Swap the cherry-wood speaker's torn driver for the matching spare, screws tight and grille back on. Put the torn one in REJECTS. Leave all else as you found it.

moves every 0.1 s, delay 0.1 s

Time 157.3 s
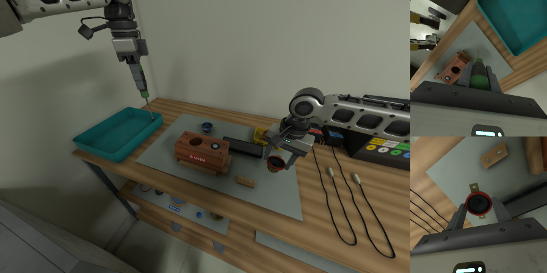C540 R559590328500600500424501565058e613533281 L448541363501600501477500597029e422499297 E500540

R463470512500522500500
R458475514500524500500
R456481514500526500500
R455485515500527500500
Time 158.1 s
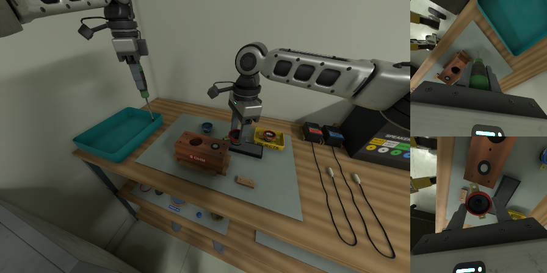C540 R523571339501600499487501599058e584523302 L448541363501600501477500597029e422499297 E500540

R452499515501523501500
R453502515500521500500
R457508514500518500500
R463514512501515500500
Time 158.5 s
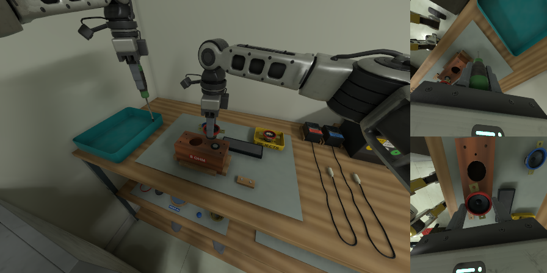C540 R502570346500600499522501598058e563522307 L448541363501600501477500597029e422499297 E500540

R477516508501509500500
R489514504500504500500
R497508502
hold
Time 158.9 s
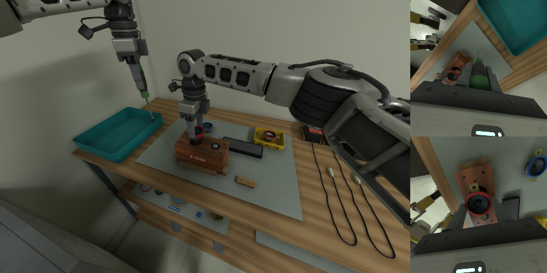C540 R491576349500600499536501593058e550525308 L448541363501600501477500597029e422499297 E500540

hold
hold
hold
R500507500501500500500
R499514500e502504500
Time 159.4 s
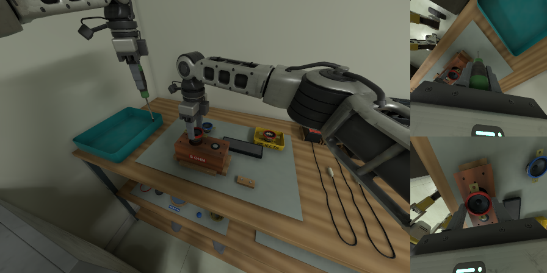C540 R491577349500600499536501593058e549526308 L448541363501600501477500597029e422499297 E500540

R499518500e501505500
R500517500
R500513500
R500508500
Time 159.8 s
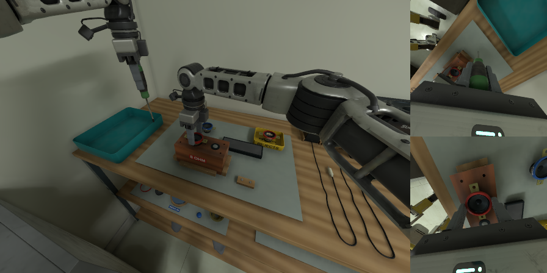C540 R491585349500600500536500593058e550528308 L448541363501600501477500597029e422499297 E500540

R500504500
hold
hold
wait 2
R500500500500500500518
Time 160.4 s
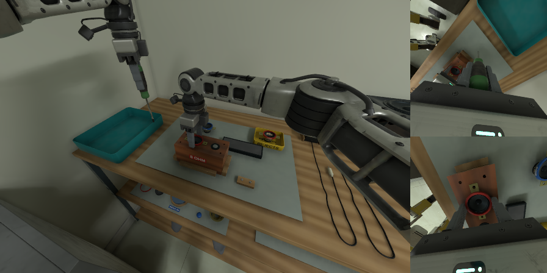C540 R491587349500600500536500593058e550530308 L448541363501600501477500597029e422499297 E500540

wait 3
R500500500
hold
hold
R502490499
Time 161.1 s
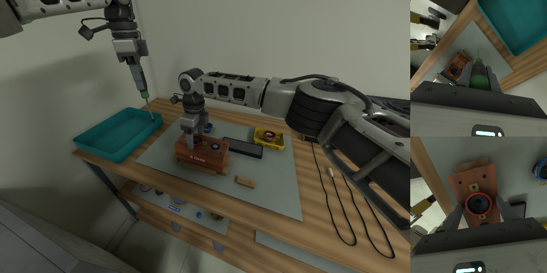C540 R491587349500600500536500593076e550530308 L448541363501600501477500597029e422499297 E500540

R506480496
R517477488
R529480480500500500494
R536487476e548490495
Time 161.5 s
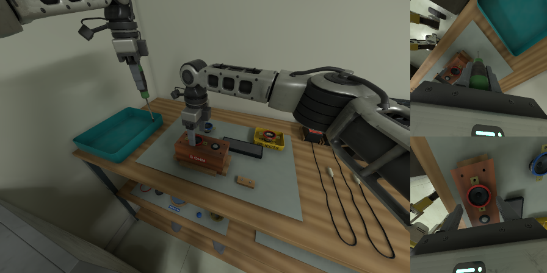C540 R494580347500600500536500593076e555527308 L448541363501600501477500597029e422499297 E500540

R539495473500500500494e549494492
R539503472499500500500e548500489
R539509473499500500494e545504487
R538515474e542506485
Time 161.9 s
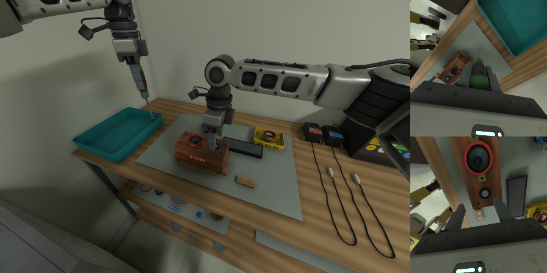C540 R510577336500600501537500593064e576524305 L448541363501600500477500597029e422499297 E500540

R536521475499500500494
R532528478
R526534482499499500494
R518537486
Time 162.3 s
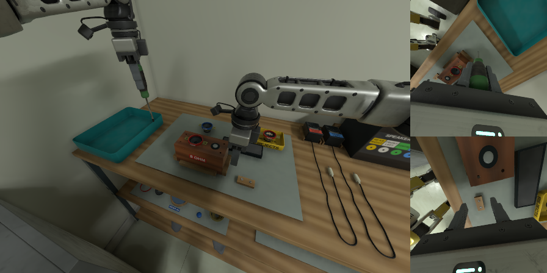C540 R526586326499600500536500593052e593528298 L448541363501600501477500597029e422499297 E500540

R511536492500500499494
R506529496
R502519499500500500494
R501509500
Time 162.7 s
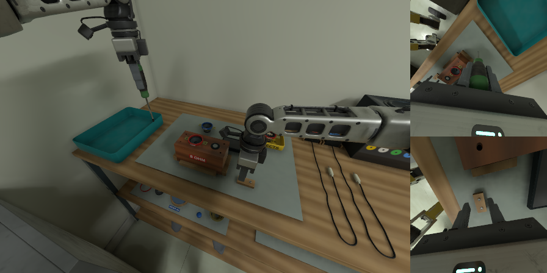C540 R532601321500600500536500593040e598535295 L448541363501600501477500597029e422499297 E500540

R500502500500500500494
hold
R500500500500500500494
hold
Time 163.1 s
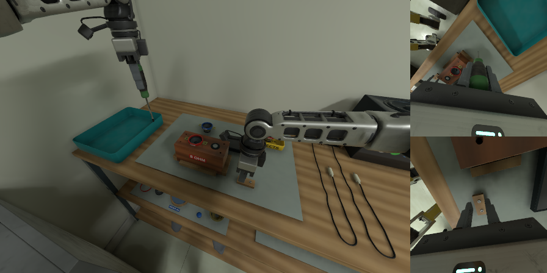C540 R532603321500600500536500593028e598536295 L448541363501600501477500597029e422499297 E500540

hold
R500505500
R500511500
R500512501
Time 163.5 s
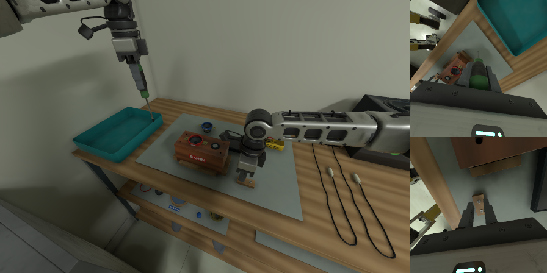C540 R532604321500600500536500593022e598537295 L448541363501600501477500597029e422499297 E500540

R500510501e498502501
R500506500e498500501
Re500499500
hold
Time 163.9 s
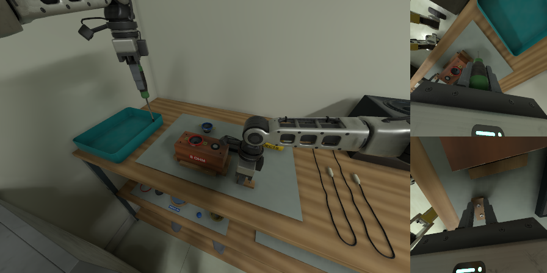C540 R532609322500600500536500593022e597539295 L448541363501600501477500597029e422499297 E500540

hold
R500501500500500500478
hold
hold
hold
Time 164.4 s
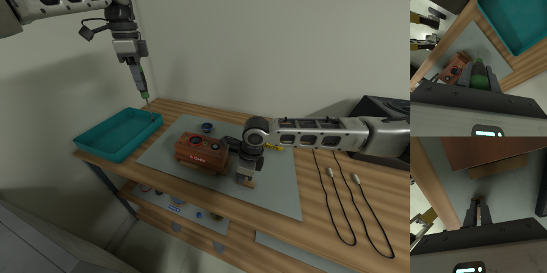C540 R532609322500600500536500593008e597539295 L448541363501600501477500597029e422499297 E500540

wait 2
R499489500
R498476500
R494463503
R490456507
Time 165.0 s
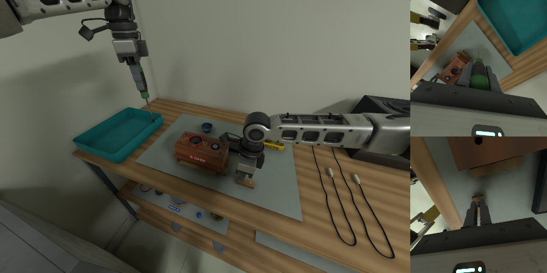C540 R531604322500600500536500593008e598536295 L448541363501600501477500597029e422499297 E500540

R483456512
R476460515e476478513
R470466518
R466471521
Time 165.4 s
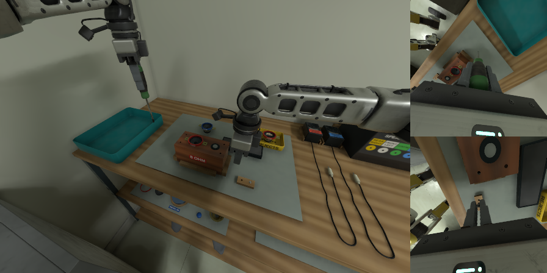C540 R524585326500600500536500593008e591528299 L448541363501600501477500597029e422499297 E500540

R462478524
R460484526
R458489526
R458493526
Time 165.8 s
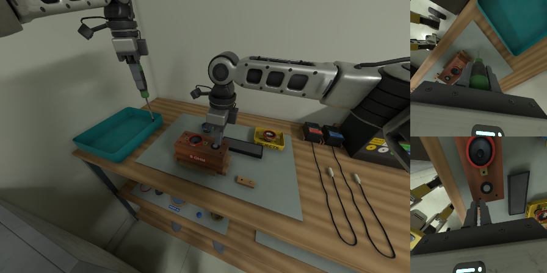C540 R508574336500600499536501593008e573523305 L448541363501600501477500597029e422499297 E500540

R458499526
R459505526
R463513524
R471520520
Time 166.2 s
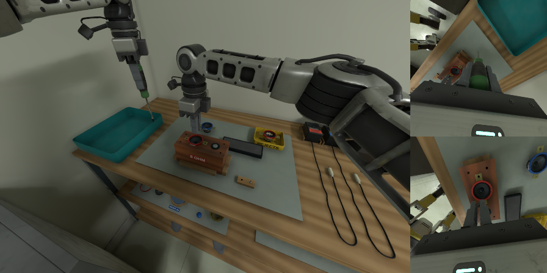C540 R492573346500600499536501593008e549523307 L448541363501600501477500597029e422499297 E500540

R483521512
R493518505
R499510503
hold
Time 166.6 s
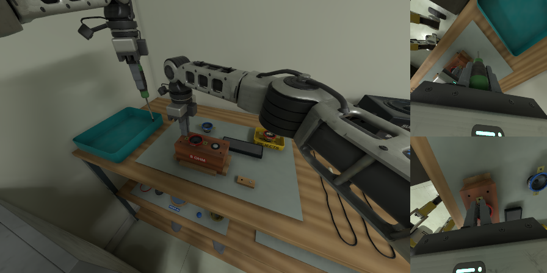C540 R481580352500600499536501593008e535528305 L448541363501600501477500597029e422499297 E500540

hold
hold
hold
R500504500e500500500
R500508500e500501500
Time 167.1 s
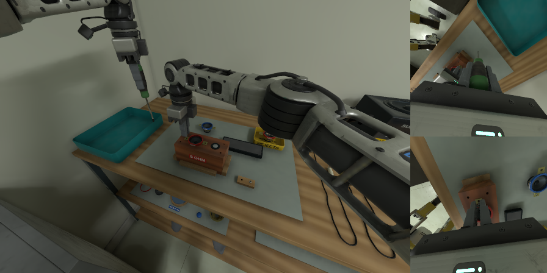C540 R481582353500600500536500593008e535529305 L448541363501600501477500597029e422499297 E500540

R500509500e501504500
R500508501e499503500
hold
hold
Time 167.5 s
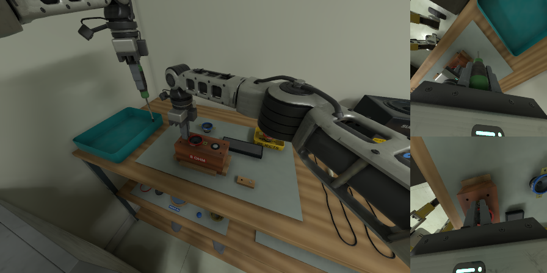C540 R481586353500600500536500593008e535530305 L448541363501600501477500597029e422499297 E500540

R501501500
hold
hold
R501501500500501500514
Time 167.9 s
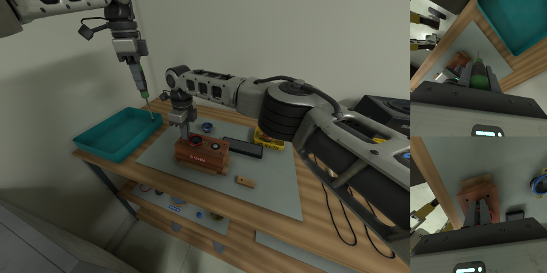C540 R481586353500600500536500593008e535530305 L448541363501600501477500597029e422499297 E500540

hold
R500500500500500500500
hold
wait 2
R504490498
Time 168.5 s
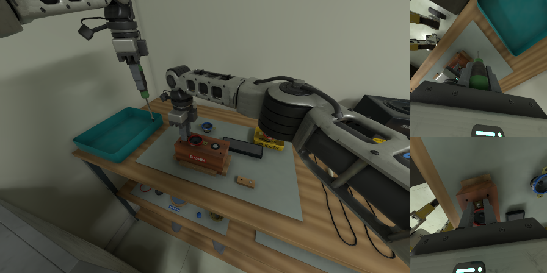C540 R481586353500600500536500593022e535530305 L448541363501600501477500597029e422499297 E500540

R509481494
R522480487
R534484479
R542490476
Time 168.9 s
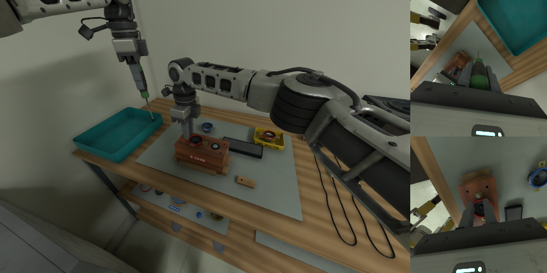C540 R486580350500600500536500593022e544527307 L448541363501600501477500597029e422499297 E500540

R544496474e556493498
R544501473
R543504473
R543508474
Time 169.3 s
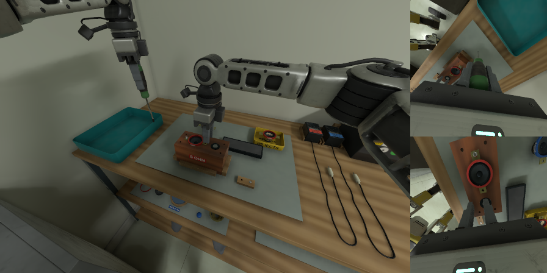C540 R502577341500600500536500593022e569524306 L448541363501600500477500597029e422499297 E500540

R543510474
R542514474
R541518475
R538524477e537509478
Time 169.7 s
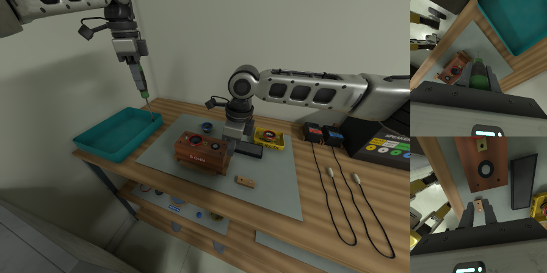C540 R523582328499600501536500593022e590526300 L448541363501600501477500597029e422499297 E500540

R534529480e531511479
R526534484e523514483
R518536489e514515488
R510529494e505512495
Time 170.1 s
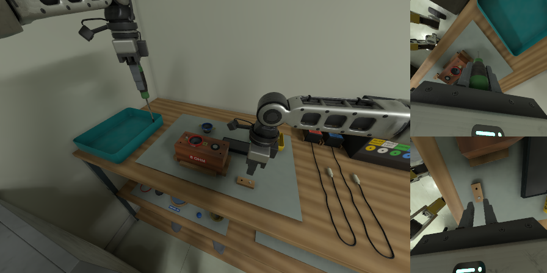C540 R536592320499600500537500593022e603532291 L448541363501600501477500597029e421499297 E500540

R504520498
R500510500500499500500
hold
hold
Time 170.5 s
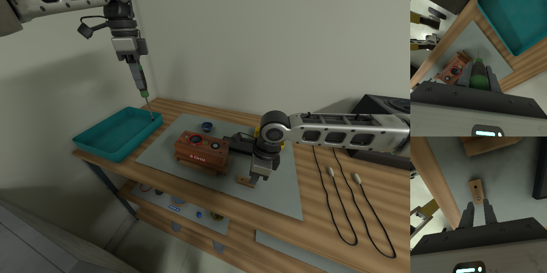C540 R540603318500600500536500593022e605535289 L448540363501600501477500597029e422499297 E500540

hold
hold
R500505501
R500511502
R500512502
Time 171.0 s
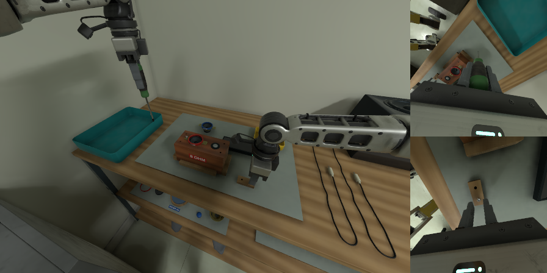C540 R540604318500600500536500593022e605535290 L448540363501600501477500597029e422499297 E500540

R500510501
R500506499
hold
hold
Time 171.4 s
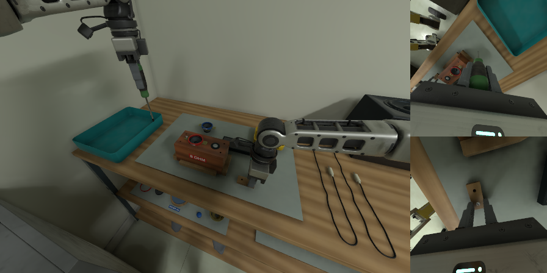C540 R540608319500600500536500593022e604537290 L448540363501600501477500597029e422499297 E500540

R500501500500501499478
hold
R500501500500500500500
hold
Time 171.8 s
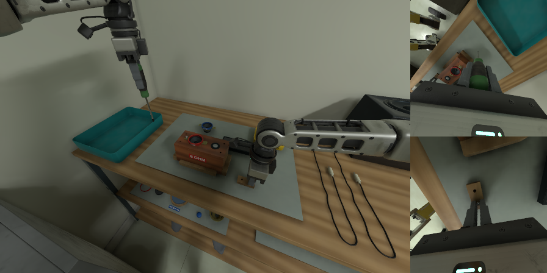C540 R540608319500600500536500593008e604537290 L448540363501600501477500597029e422499297 E500540

hold
hold
R500490501
R499477501
R495465503
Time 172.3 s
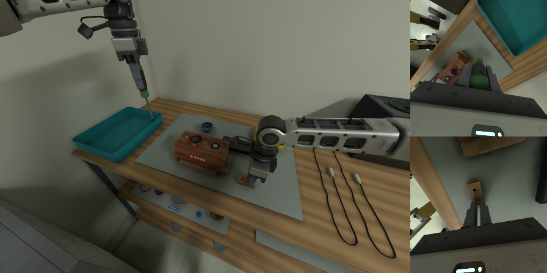C540 R540606319500600500536500593008e604537290 L448540363501600501477500597029e422499297 E500540

R491459507
R484459512
R477462516e478481516
R471468520e471482519
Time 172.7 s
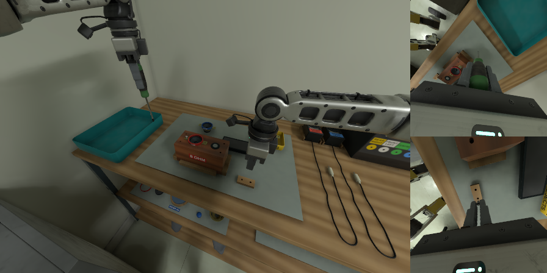C540 R534588323500600500536500593008e601530292 L448540363501600501477500597029e422499297 E500540

R467475522e466487520
R464482524e463491519
R462486526e459493518
R461491527e456495516
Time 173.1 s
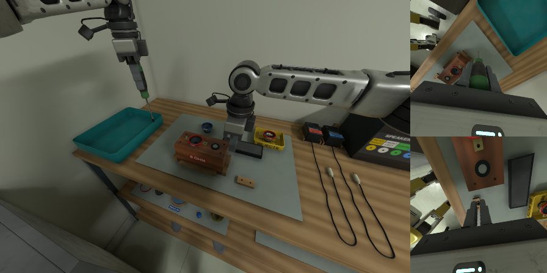C540 R520578332500600499536500593008e587525301 L448541363501600501477500597029e422499297 E500540

R462497526
R466504524
R471511520
R482514513
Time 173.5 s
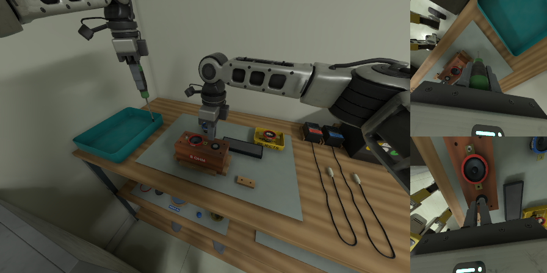C540 R504577343500600499536501593008e568524307 L448541363501600501477500597029e422499297 E500540

R493514506
R499509502500500501500
hold
R500501500
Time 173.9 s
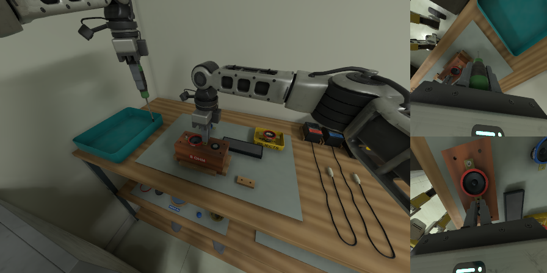C540 R500582346500600499536501593008e561527308 L448541363501600501477500597029e422499297 E500540

hold
hold
hold
R500504500
R500507500
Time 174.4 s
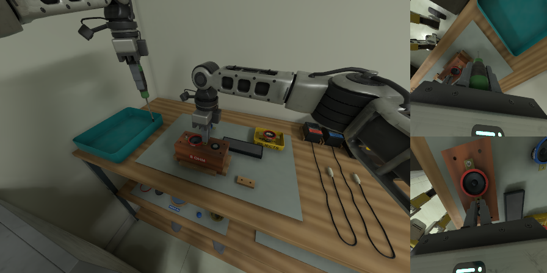C540 R500582346500600499536501593008e562527308 L448541363501600501477500597029e422499297 E500540

R500509500
R499508500
hold
hold
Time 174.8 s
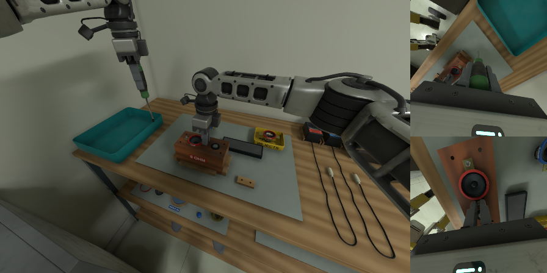C540 R500586346500600499536501593008e561529308 L448541363501600501477500597029e422499297 E500540

R500500500
hold
hold
R500500500500500500514
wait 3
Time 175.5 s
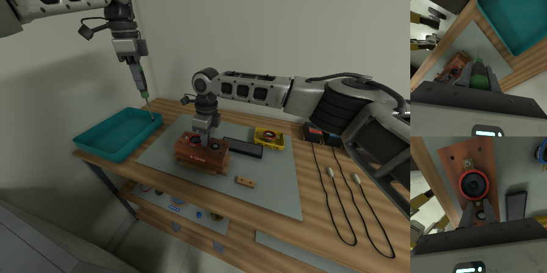C540 R500586346500600499536501593022e562529308 L448541363501600501477500597029e422499297 E500540

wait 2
R503490499 L508501497500499500500
R508479496 L517502494500498500500
R523477491e526485495 L528503491500497500500
R538483485e541486491 L535504489500497500500
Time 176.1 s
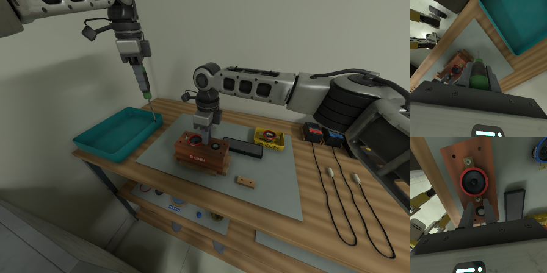C540 R502581345500600500536501593022e564527308 L451542362501600501476500597029e422499296 E500540

R546489482 L538505489500496500500
R547493481 L539506488500496500500
R548497481 L538506488500496500500
R548499481 L536506489500496500500
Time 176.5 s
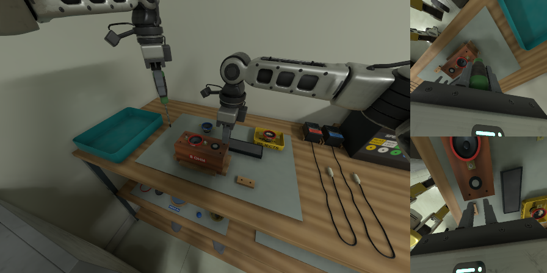C540 R520576338499600500536500593022e583523302 L467544357500600501470499596029e427497297 E500540

R547501481 L530506491499497499500
R545503482 L521506493499498499500
R535507486e528502478 L510507497
R523508491 L503507499
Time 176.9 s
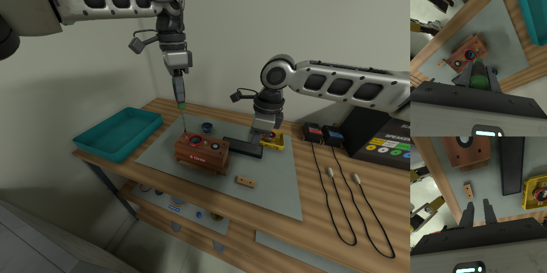C540 R540576330499600500536500593022e602525292 L480547353501600500466500594029e433497299 E500540

R511505496
R504502498
hold
hold
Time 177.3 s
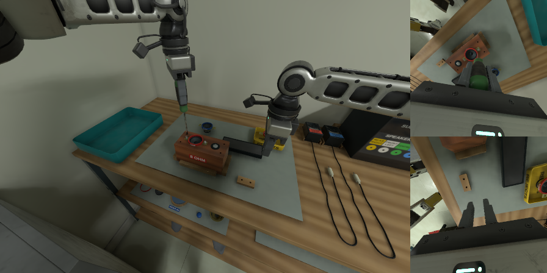C540 R547578327499600500536501593022e607525287 L481548353501600500466500594029e433497299 E500540

hold
L498502499
L497505498
L498505499
L499504500
